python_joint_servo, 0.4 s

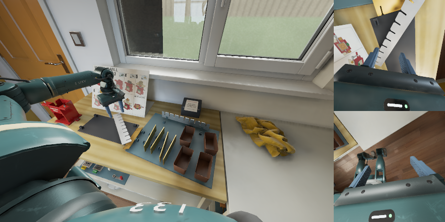R joints 124 80 -88 133 -60 111 -121, 269 -301 1111, 0 0 -100, 0 -100 0, 110. L joints 78 84 -85 85 -88 85 -103, 395 538 907, -3 -4 -100, -97 24 2, 57. Torso joints 386. Base. Head 31 39. Camera 103 44 1325, 67 40 -63, 51 -86 0
right.servo_j([2.164, 1.394, -1.534, 2.324, -1.046, 1.931, -2.111])
right.gripper.move(0.110)
left.servo_j([1.355, 1.459, -1.477, 1.488, -1.543, 1.480, -1.789])
left.gripper.move(0.057)
torso.move(0.386)
base.move(0.000, 0.000, 0.000)
head.move(0.541, 0.680)

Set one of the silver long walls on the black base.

left.servo_j([1.317, 1.447, -1.486, 1.503, -1.533, 1.470, -2.011])
head.move(0.539, 0.680)
